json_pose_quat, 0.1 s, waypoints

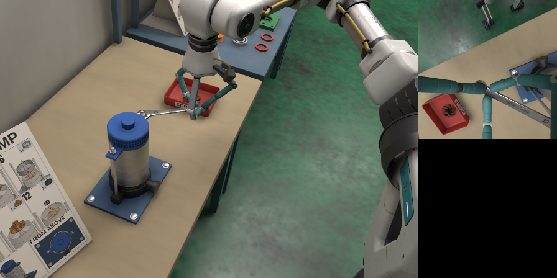R 480 -253 942, -6 -4 -100, 85 52 -7, 10, tips 0 -9 165, 9 5 167, -11 7 167. Base. Camera 328 430 1573, 12 -69 -71, -95 -29 12
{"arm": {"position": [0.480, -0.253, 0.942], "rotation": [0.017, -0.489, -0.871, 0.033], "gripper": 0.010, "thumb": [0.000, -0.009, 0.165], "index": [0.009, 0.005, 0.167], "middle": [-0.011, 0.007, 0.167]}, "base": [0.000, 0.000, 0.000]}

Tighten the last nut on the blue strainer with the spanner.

{"arm": {"position": [0.462, -0.214, 0.942], "rotation": [0.022, -0.608, -0.793, 0.031], "gripper": 0.000, "thumb": [0.000, -0.011, 0.166], "index": [0.006, 0.004, 0.164], "middle": [-0.005, 0.005, 0.164]}}
